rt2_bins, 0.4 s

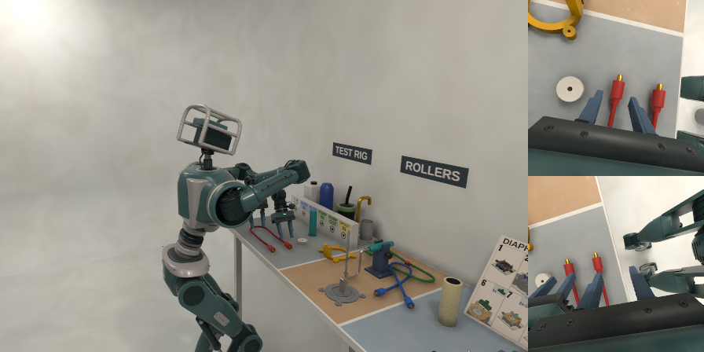R 261 -9 132, -2 -35 -94, -100 4 0, 46. L 412 -25 53, -2 -47 -88, -100 5 0, 46. Base. Camera -394 -1356 718, 44 87 -23, 89 -45 1

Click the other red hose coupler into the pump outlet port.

0 128 128 128 128 128 128 148 126 115 102 128 128 128 148 128 128 128
